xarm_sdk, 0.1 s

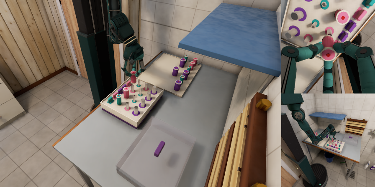R 387 -203 1012, 0 0 -100, -100 -7 0, 22, tips 0 -19 150, 17 10 151, -17 10 150. Base. Camera 776 -705 1468, -41 60 -68, 81 59 4
arm.set_servo_cartesian([386.7, -203.2, 1011.9, -179.9, 0.2, -85.9])
arm.set_gripper_position(124)
arm.move_thumb(0.0, -18.8, 150.5)
arm.move_index(16.8, 9.7, 150.7)
arm.move_middle(-16.6, 9.6, 150.5)
base.move(0.0, 0.0, 0.0)

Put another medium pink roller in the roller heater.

arm.set_servo_cartesian([385.9, -208.1, 998.5, -180.0, -0.2, -86.2])
arm.set_gripper_position(38)
arm.move_thumb(0.0, 0.9, 139.5)
arm.move_index(-9.2, -5.2, 133.2)
arm.move_middle(8.8, -4.8, 133.2)
